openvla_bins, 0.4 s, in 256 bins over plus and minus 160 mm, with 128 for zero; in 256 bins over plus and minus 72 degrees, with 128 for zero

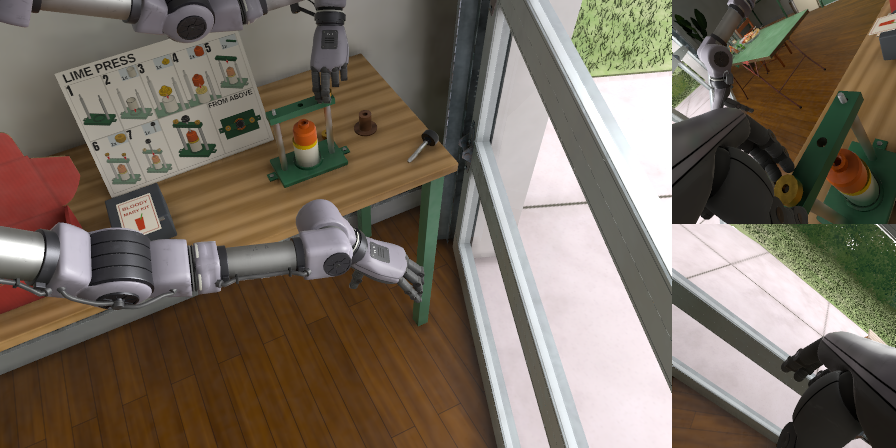R 93 110 1068, 7 64 77, 100 -7 -3, 96, tips 15 -12 123, 26 105 124, 5 106 125, -16 106 122, -40 102 103. L -24 -295 1240, 7 64 77, 11 -77 63, 34, tips 15 -22 124, 23 -71 126, 5 -72 125, -12 -42 59, -27 -39 53. Base. Camera 961, -7 -64 -77

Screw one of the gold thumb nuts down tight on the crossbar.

128 128 128 128 128 128 255 128 128 128 128 128 128 128 128 128 128 128 128 128 128 128 128 128 129 126 104 99 88 128 127 128 128 128 128 128 129 128 128 129 131 128 129 131 128 128 128
